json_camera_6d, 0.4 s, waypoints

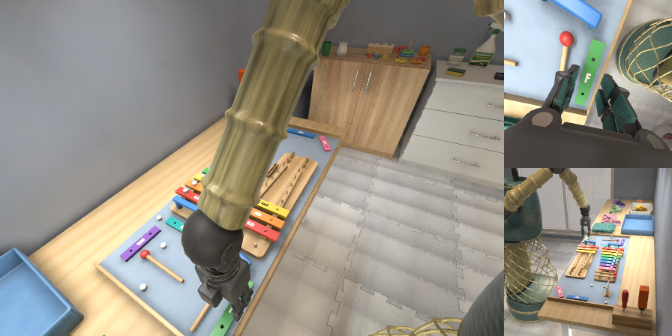R -43 272 479, 5 76 65, 85 31 -43, 40. Base. Camera 581, -5 -77 -64
{"arm": {"position": [-0.043, 0.272, 0.479], "rotation": [0.525, -0.574, 0.629, 0.849, 0.306, -0.430], "gripper": 0.040}, "base": [0.000, 0.000, 0.000]}

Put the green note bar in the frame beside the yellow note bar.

{"arm": {"position": [-0.044, 0.302, 0.502], "rotation": [0.517, -0.572, 0.637, 0.854, 0.300, -0.425], "gripper": 0.041}, "base": [0.000, 0.000, 0.000]}
